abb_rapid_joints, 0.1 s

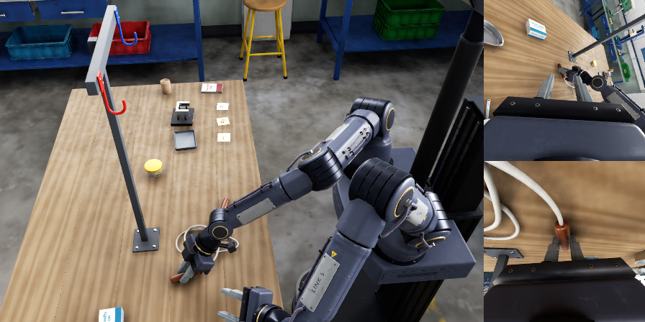R joints -49 98 -57 58 73 24 154, 664 115 817, 54 17 -82, -30 95 0, 20. L joints 7 35 -40 96 -102 -68 95, 542 335 1040, 62 -61 -50, -21 -74 64, 41. Torso joints 580. Base. Camera 543 823 1953, -6 -72 -69, -100 8 0
T_ROB_R: MoveAbsJ [-49.2,98.4,-57.2,57.9,73.0,24.3,153.5], vmax, fine, tool0;
T_ROB_R: g_MoveTo 20.4;
T_ROB_L: MoveAbsJ [7.2,34.8,-39.7,96.3,-102.1,-68.1,94.8], vmax, fine, tool0;
T_ROB_L: g_MoveTo 40.5;
Set_torso [579.6];
Set_base [0.0,0.0,0.0];

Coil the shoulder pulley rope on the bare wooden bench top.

T_ROB_R: MoveAbsJ [-49.0,98.1,-56.9,58.3,73.1,24.0,152.8], vmax, fine, tool0;
T_ROB_R: g_MoveTo 0.0;
T_ROB_L: MoveAbsJ [6.9,34.7,-39.6,96.7,-102.0,-67.7,94.6], vmax, fine, tool0;
Set_base [0.0,0.1,0.0];
